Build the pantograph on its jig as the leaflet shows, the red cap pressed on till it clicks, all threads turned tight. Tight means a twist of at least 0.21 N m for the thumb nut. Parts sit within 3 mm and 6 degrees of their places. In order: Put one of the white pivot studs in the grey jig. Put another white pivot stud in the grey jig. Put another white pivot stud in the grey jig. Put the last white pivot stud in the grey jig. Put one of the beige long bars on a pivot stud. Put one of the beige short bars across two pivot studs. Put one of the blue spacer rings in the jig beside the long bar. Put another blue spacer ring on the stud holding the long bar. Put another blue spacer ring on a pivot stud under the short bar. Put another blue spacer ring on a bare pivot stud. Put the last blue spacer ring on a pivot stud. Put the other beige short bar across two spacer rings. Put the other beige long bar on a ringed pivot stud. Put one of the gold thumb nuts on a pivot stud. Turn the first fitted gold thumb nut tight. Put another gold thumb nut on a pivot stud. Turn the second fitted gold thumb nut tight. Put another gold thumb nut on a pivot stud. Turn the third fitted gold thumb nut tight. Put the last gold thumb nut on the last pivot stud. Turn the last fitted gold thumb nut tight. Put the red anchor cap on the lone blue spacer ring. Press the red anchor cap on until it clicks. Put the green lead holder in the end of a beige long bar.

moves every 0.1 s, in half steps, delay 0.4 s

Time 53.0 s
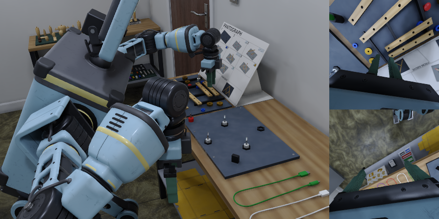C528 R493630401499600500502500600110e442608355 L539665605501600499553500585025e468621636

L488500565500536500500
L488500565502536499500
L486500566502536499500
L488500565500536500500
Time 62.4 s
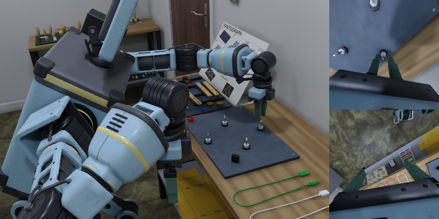C528 R494630401499600500502500600110e442608355 L576667535501600499569499573025e511621577

L432500586499514503500
L432502586499514503500
L433502587501514502500
L433500587501514502500
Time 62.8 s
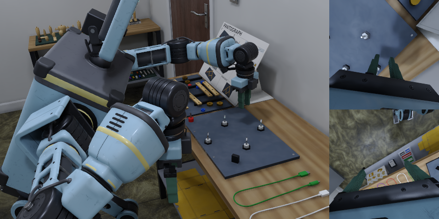C528 R494630401499600500502500600110e442608355 L563665552502600500575499566028e504621599

L432500586499512503500
L432500586498512501503e416490569
L435500586500514500500
L435500586501514502500
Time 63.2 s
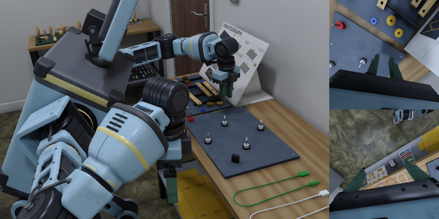C528 R494630401499600500502500600110e442608355 L548665571502600500581499558028e491622619

L435498586501514502500
L433500584500512500500
L435502583500512500500
L441508577501512502500
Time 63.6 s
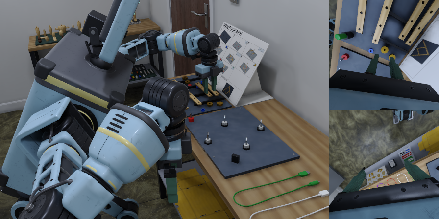C528 R493630401499600500502500600110e443609355 L534665590501600500587499550031e473621634

L450518566501510502500
L463526546500506500500
L482528524500504500500
L494522509
